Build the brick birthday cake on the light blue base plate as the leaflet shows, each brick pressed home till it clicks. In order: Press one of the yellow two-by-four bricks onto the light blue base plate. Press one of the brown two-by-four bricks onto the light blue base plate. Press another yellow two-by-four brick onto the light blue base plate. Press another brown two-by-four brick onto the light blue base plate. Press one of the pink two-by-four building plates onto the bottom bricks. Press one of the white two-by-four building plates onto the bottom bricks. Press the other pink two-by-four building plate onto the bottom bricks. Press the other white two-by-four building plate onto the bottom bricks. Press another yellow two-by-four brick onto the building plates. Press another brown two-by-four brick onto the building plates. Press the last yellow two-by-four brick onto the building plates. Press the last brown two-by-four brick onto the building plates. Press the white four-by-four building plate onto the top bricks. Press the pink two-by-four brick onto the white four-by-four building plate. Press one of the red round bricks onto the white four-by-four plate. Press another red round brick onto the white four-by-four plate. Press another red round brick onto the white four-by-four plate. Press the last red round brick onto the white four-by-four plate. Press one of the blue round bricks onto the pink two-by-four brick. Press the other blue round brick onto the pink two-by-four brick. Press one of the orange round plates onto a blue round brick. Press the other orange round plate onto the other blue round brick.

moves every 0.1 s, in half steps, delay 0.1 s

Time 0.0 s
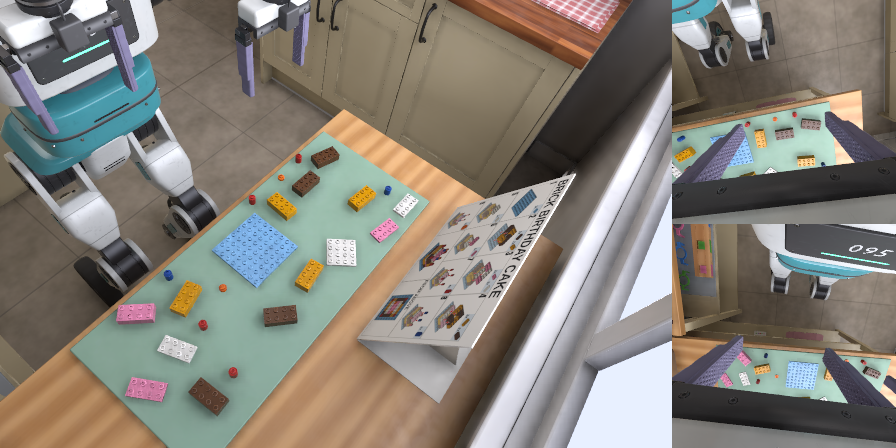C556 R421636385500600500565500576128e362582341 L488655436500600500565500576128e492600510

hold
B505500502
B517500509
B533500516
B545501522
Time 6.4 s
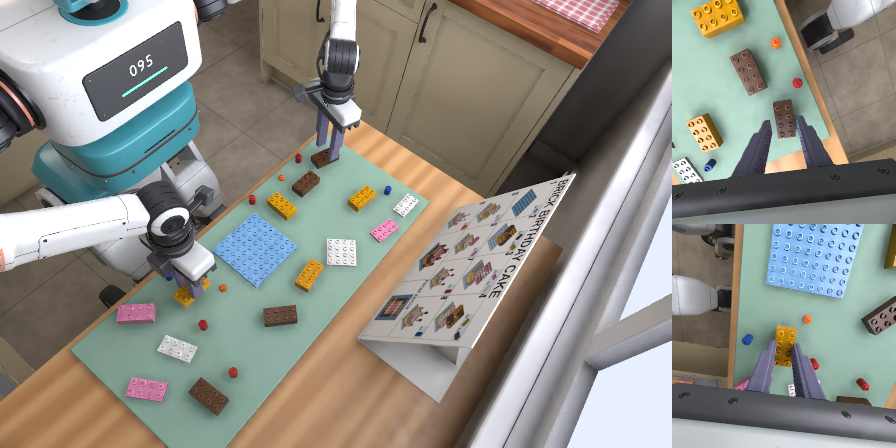C556 R457704342500600499577500436024e401607303 L520705435500600500442500581040e515620507

R515496519502536499500e523484514
R515496519502536499500
R516498518500536500500
R516498518500536500500
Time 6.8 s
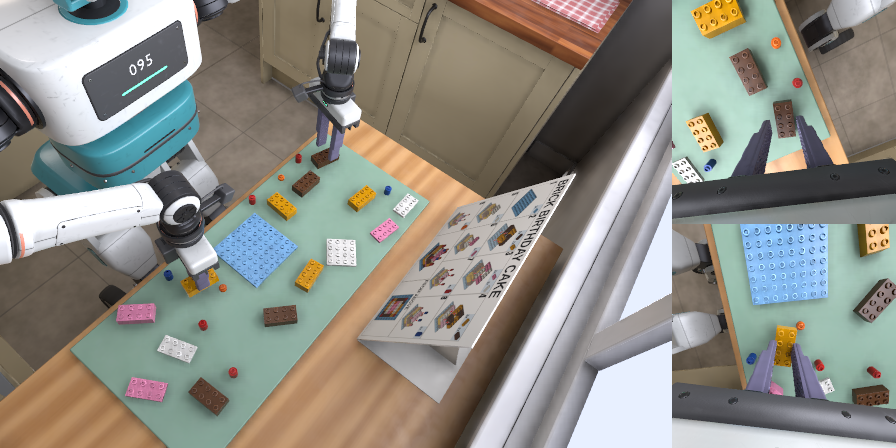C556 R460703346500600500559500419024e405605305 L520705435500600500442500581040e516620507

R515498519500536500500
R515498519500536500500
R515498519500536500500
R516500521500538500500
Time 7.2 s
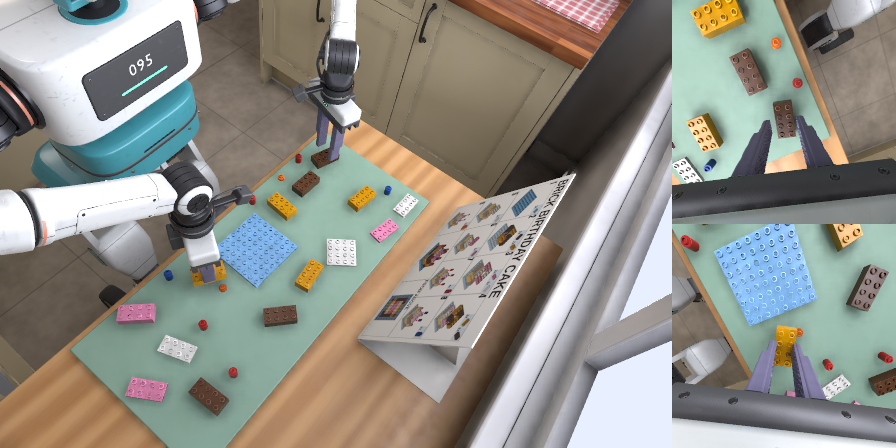C556 R463702350500600500534500406024e410603308 L520705435500600501442500581040e516620507

R517500520502538499500
R516500518502536499500
R515498519500536500500e521486522
R515498519500536500500
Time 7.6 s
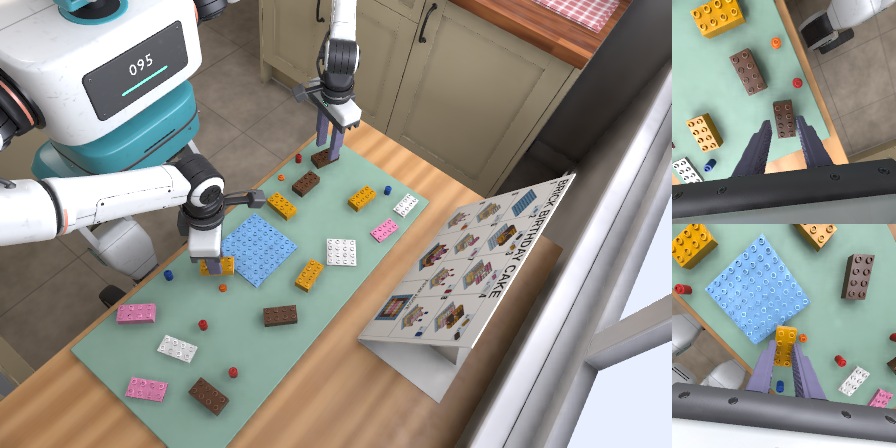C556 R467702355500600501502501400024e416601313 L520705435500600501442500581040e516620507

R516500518499536498500
R516502518500536500500
R516500518500536500500
R515500519500536500500
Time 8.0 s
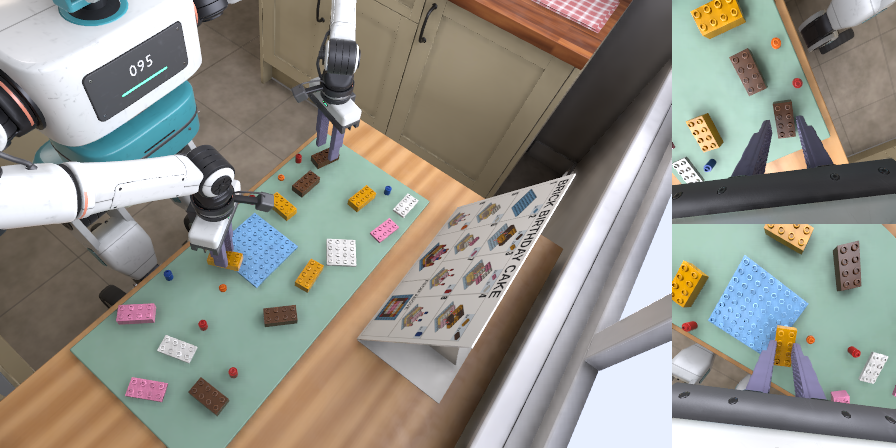C556 R470702358500600500478500402024e420600316 L520705435500600500442500581040e515620507

R515502519500536500500
R516502518500536500500
R515502516500532500500
R511502514500528500500
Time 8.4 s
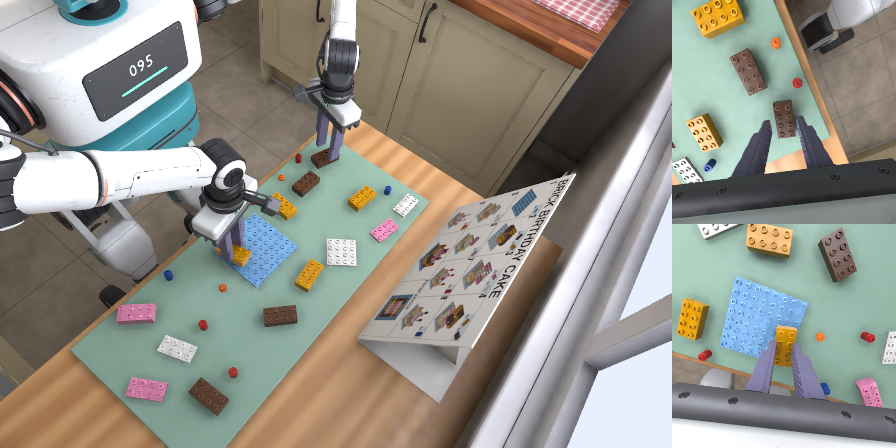C556 R474703363500600500449500414024e425598321 L520705435500600500442500581040e515620507

R508502509499520498500
R503502505499510498500
R499502503500504500500
hold
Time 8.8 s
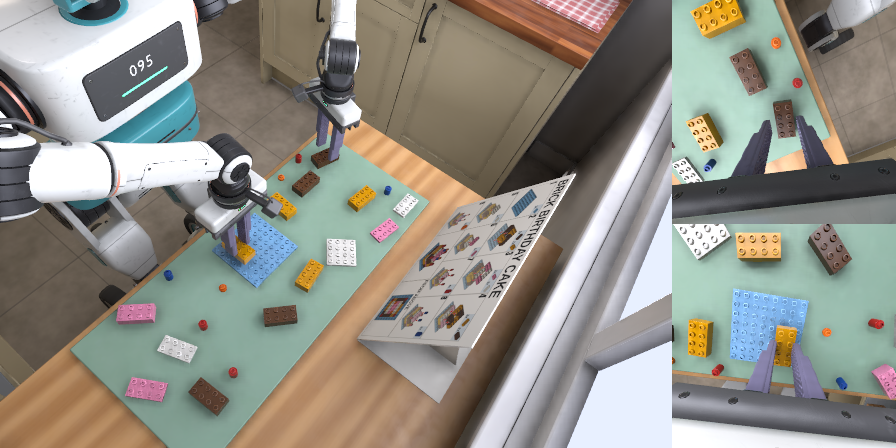C556 R476703365500600500439500421024e426598323 L520705435500600500442500581040e515620507

R500500500
hold
hold
R501508502 L498506501
R499518503 L498510501
